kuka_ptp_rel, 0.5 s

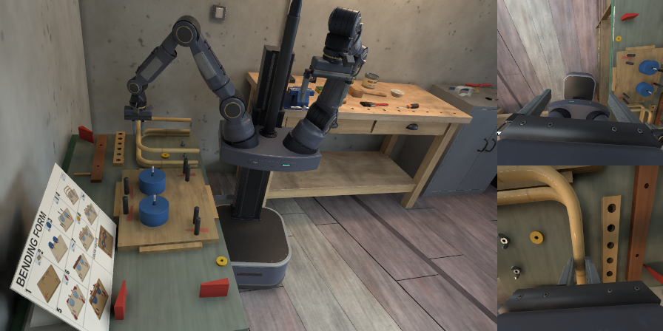R joints 91 18 -7 105 7 37 -112, 19 -596 844, 0 0 -100, 17 -99 0, 19. L joints -41 35 -3 42 -15 115 33, 445 21 1259, 0 0 -100, 0 -100 0, 110. Torso joints 497. Base. Camera 1370 -349 1601, -83 17 -54, 9 98 16

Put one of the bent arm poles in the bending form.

R: PTP_REL {A1 -14.12, A2 -6.99, A3 1.60, A4 1.10, A5 -9.22, A6 5.88, A7 21.29}
R: GRIP(0.0)
L: PTP_REL {A1 -0.06, A2 0.08, A3 0.00, A4 -0.09, A5 -0.01, A6 0.05, A7 0.05}
